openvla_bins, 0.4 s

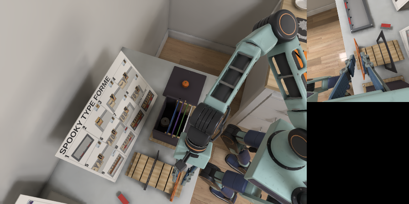R 91 256 705, -15 76 63, -93 -33 17, 20. Base. Camera 892, -1 -40 -91

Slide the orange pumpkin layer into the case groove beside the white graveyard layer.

127 136 144 130 128 128 37 128 128 128
